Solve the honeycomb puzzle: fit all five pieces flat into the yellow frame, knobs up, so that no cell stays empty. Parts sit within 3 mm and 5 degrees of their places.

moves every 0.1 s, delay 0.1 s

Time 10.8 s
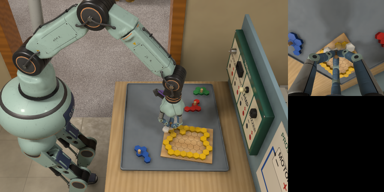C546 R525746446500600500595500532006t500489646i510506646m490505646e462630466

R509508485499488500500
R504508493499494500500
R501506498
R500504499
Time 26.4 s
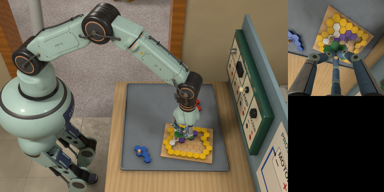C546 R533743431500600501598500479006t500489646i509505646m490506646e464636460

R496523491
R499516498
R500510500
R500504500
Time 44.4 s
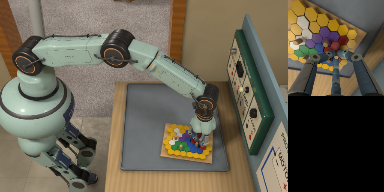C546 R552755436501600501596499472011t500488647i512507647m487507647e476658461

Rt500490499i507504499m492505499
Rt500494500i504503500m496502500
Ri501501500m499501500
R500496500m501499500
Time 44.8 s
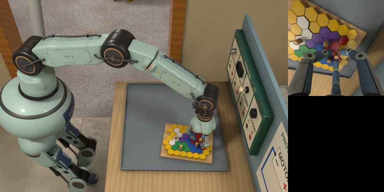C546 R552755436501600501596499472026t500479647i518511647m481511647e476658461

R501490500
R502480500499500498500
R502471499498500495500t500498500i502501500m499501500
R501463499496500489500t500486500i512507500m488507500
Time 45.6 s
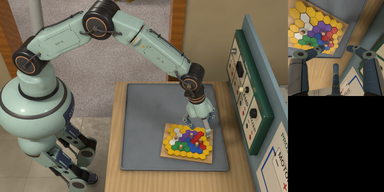C546 R551730436534593488590464474073t500455647i539522647m461522647e459626467

R470473509492500477500
R468477509493501481500
R471482508494501485500
R479489506496500490500
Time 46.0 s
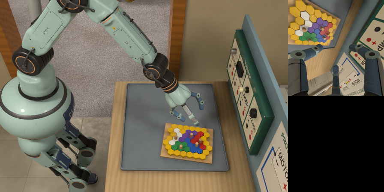C546 R538719440562576478573435480077t500453647i541524647m459523646e443610473

R488494503498500495500
R494497501499500498500
hold
hold
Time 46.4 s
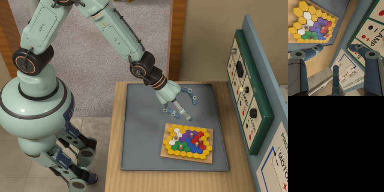C546 R535717441564573477571432481077t500453647i541524647m459523646e439608474

R500500500500500500500
hold
hold
hold
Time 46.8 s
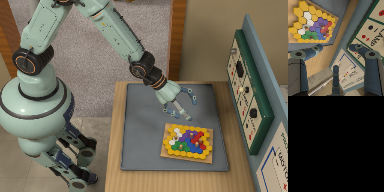C546 R535717441564573477571432481077t500453647i541524647m459523646e439608474

hold
hold
hold
hold
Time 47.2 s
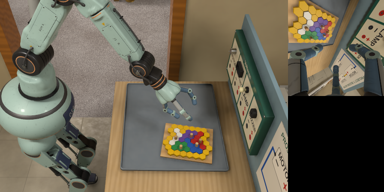C546 R535717441564573477571432481077t500453647i541524647m459523646e439608474

done
